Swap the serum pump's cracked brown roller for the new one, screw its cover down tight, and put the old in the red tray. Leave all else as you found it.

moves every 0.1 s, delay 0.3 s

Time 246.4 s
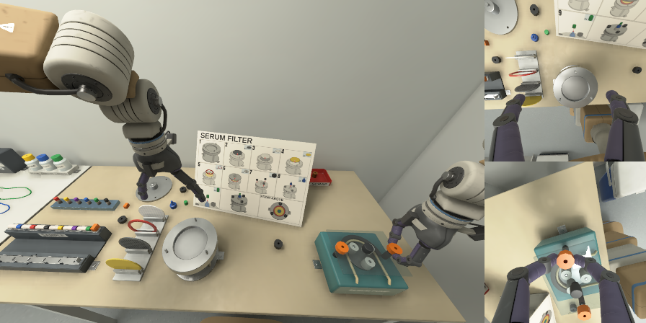C539 R597607293500600500454500411020t500482645i500519646e631519257 L456580313500600500600500496126t500575646i500426647e410497285

R498498500500557500500
R498498500501556500500e498500502
R498498500501556500500
R498497500500555500500
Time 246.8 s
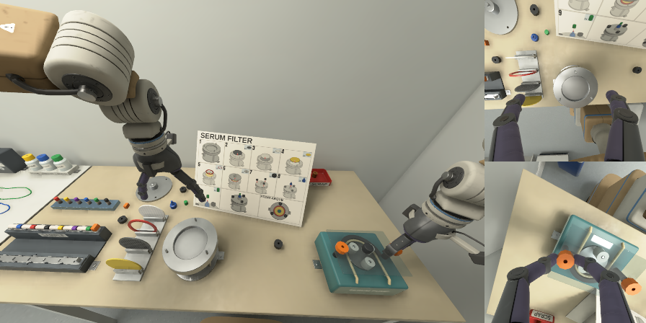C539 R597607293500600500403500474020t500482645i500518646e631519257 L456580313500600500600500496126t500575646i500426647e410497285

R499497500500556500500
R499498500500557500500e498498502
R499498500500557500500
R499497500500557500500
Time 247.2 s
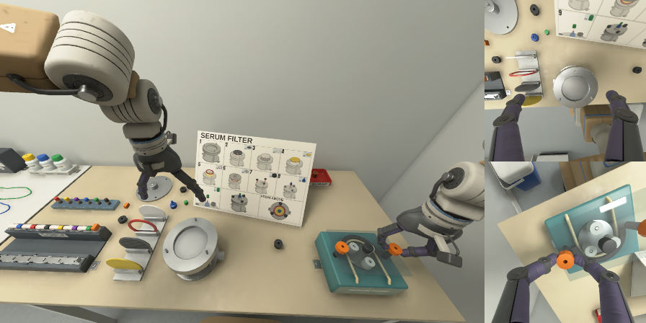C539 R597607293500600500415500553020t500481645i500518646e632520257 L456580313500600500600500496126t500575646i500426647e410497285

R499498500501552500500t500520491i500471486
R499498500501534500500t500507498i500489497
R499497500500508500500t500499500i500501500
R499498499500478500500t500497500i500503500
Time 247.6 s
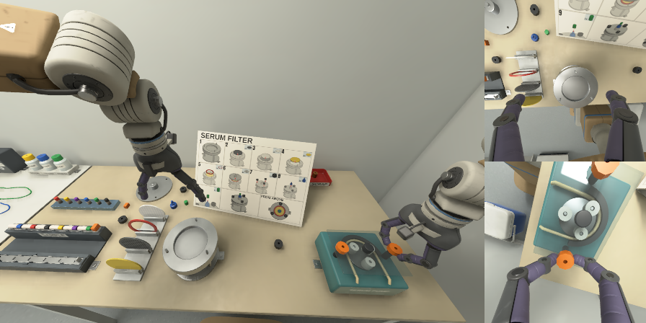C539 R597607293500600500483500598020t500482645i500518646e632520257 L456580313500600500600500496126t500575646i500426647e410497285

R499498499500456499500t500497500i500504500e498496502
R499498499500445499500
R499498499500444500500
R499499498500443500500e498496501
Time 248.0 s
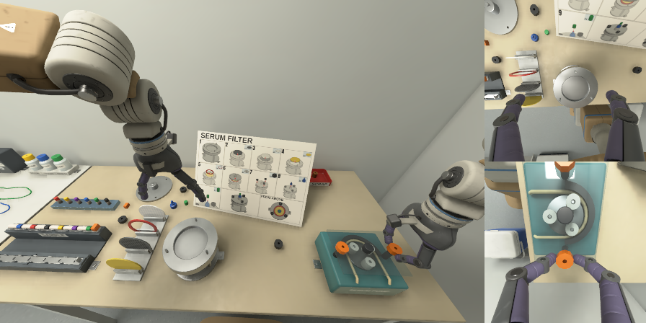C539 R597607293500600500499500600025t500478646i500520646e632521257 L456580313500600500600500496126t500575646i500426647e410497285

R499499499500444500500
R499498499500444500500i500501500
R499498499500443500500t500499500i500502500
R499498499500444500500e498497502
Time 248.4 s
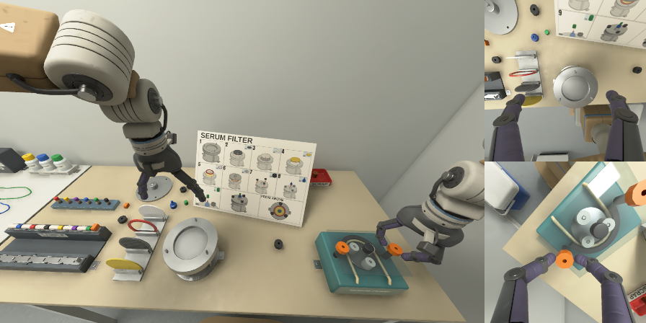C539 R597607293500600500426500567029t500477646i500523646e632520257 L456580313500600500600500496126t500575646i500426647e410497285

R499499499500443500500t500498500
R499499499500444499500
R499498499501444499500
R499498499501444500500e498496500
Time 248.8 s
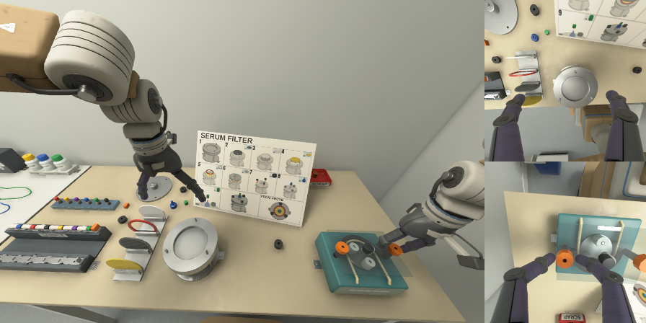C539 R597607293500600500401500490032t500476646i500524646e631519257 L456580313500600500600500496126t500575646i500426647e410497285

R499498499500444500500
R499498499500444500500
R499498499500444500500
R499499499500445499500e499497502
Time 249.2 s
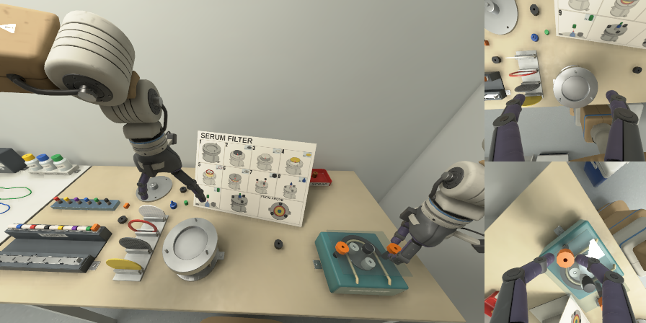C539 R597607293500600500441500420033t500475646i500525646e631518257 L456580313500600500600500496126t500575646i500426647e410497285

R499499499500444499500
R499498499500444500500
R499498498500444500500e499497500
R499498499500444500500
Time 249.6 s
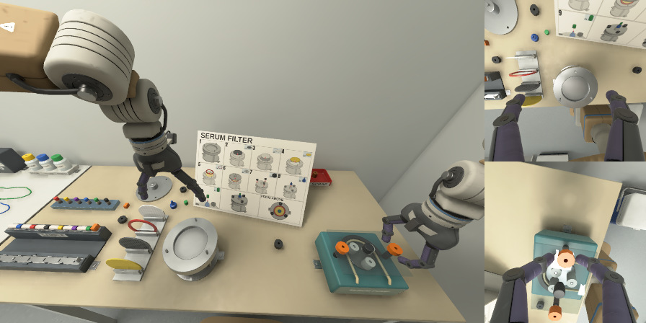C539 R597607293500600500520500402033t500475646i500525646e631518257 L456580313500600500600500496126t500575646i500426647e410497285

R499498499500443500500
R499499499500445500500e499498501
R500499498500444500500
R499498499500444500500
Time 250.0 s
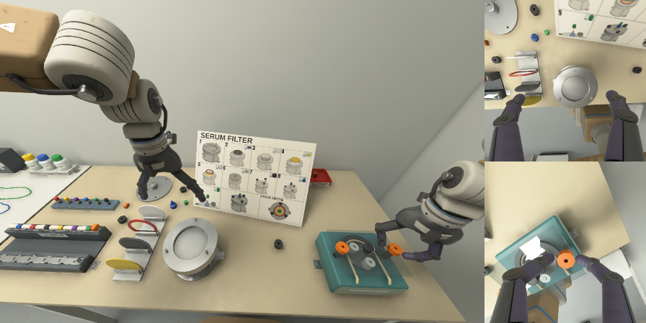C539 R597606293500600500586500450033t500475646i500525646e630517257 L456580313500600500600500496126t500575646i500426647e410497285

R499498499500447500500t500504500i500496500e499497501
R499498499500467500500
Rt500504500
R499499499500498500500t500504500i500496500
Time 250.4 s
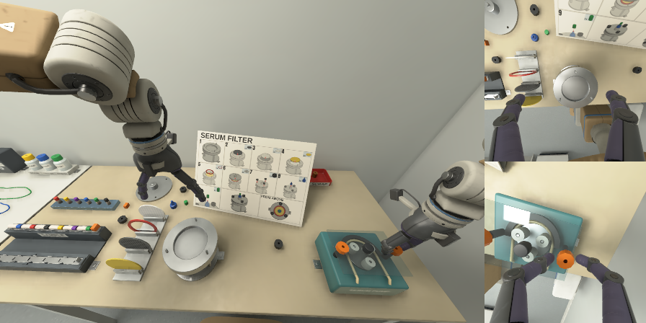C539 R597606293500600500595500530033t500475646i500525646e630516257 L456580313500600500600500496126t500575646i500426647e410497285

Rt500504500i500496500
Rt500504499i500494499
Rt500514494i500479491
Rt500523489i500466482
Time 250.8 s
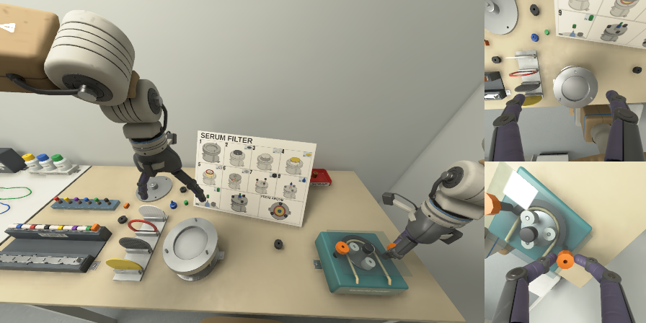C539 R597607293500600500582500557025t500480646i500521647e630516257 L456580313500600500600500496126t500575646i500426647e410497285

Rt500526487i500463479
R500498498500511500500t500532482i500455470
R500498498500531500500t500534480i500453468
R500498498500547500500t500535479i500452466
R500498498500552500500e498499502
R499498497500552500500
R499498497500551500500
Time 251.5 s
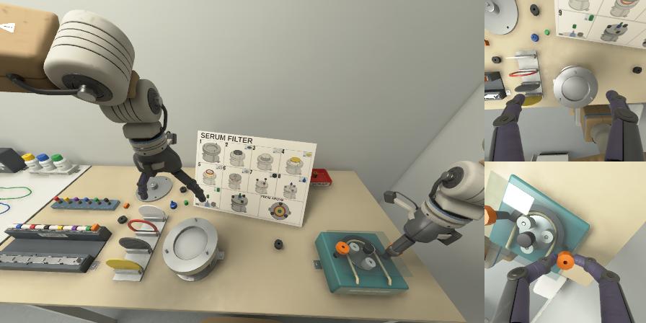C539 R597607293500600500592500539020t500482645i500518645e631516256 L456580313500600500600500496126t500575646i500426647e410497285

R499498497500553500500
R498497497500552500500
R498498497500551500500e497498503
R497498498500551500500
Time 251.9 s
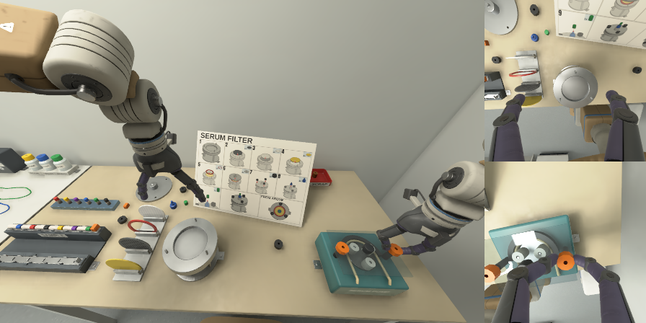C539 R597607293500600500594500465020t500482645i500519645e631517256 L456580313500600500600500496126t500575646i500426647e410497285

R497497498500552500500
R497498498500552501500
R496498498500552501500
R496497499500551500500e499498502
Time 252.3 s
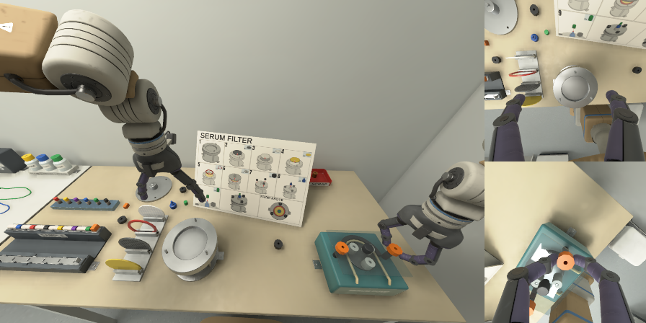C539 R597607293501600500543500410020t500482645i500519645e630517256 L456580313500600500600500496126t500575646i500426647e409497285

R496498499500552500500
R496497500500551500500
R496497500501552501500
R496498501501551501500e500501501
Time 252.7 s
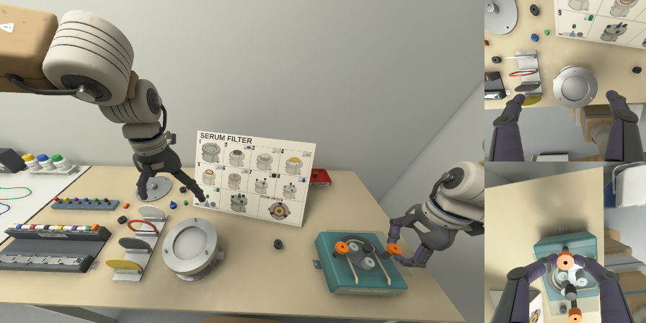C539 R597607293500600500469500405020t500482645i500518645e631518257 L456580313500600500600500496126t500575646i500426647e409497285

R497498501501551500500e499499502
R497497501501552500500
R497497502501552500500
R498498502501552501500
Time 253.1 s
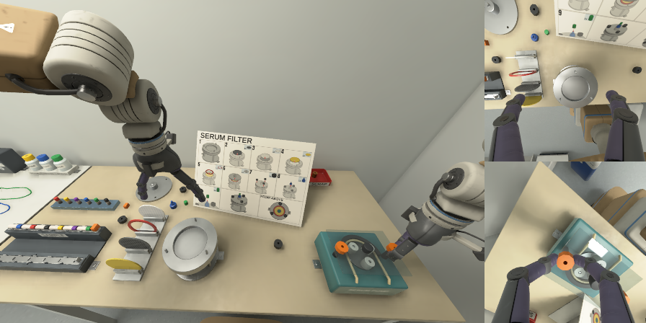C539 R597607293500600500412500453020t500482645i500518645e631519257 L456580313500600500600500496126t500575646i500426647e409497285

R498497502501547501500e499498500
R499497502500536500500
R499498502500529500500
R499497502501527500500
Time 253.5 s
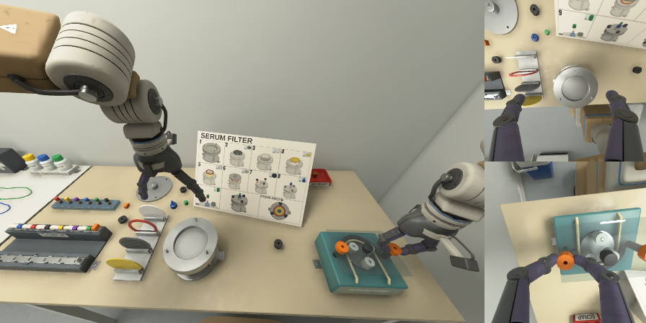C539 R597607293500600500404500526020t500482645i500518645e632520257 L456580313500600500600500496126t500575646i500426647e410497286

R500497502501527500500
R500498502501527500500
R500497501501527499500
R499497501501526499500
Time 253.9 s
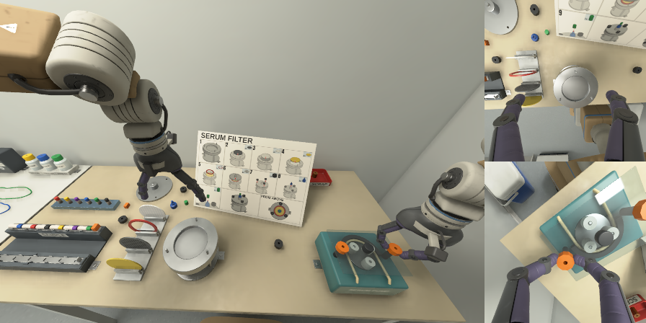C539 R597607293500600499426500567020t500482645i500518645e632520257 L456580313500600500600500496126t500575646i500426647e410497286

R499498501500526500500
R499497501501527500500
R499497500501523500500e499497500
R500498500501516500500
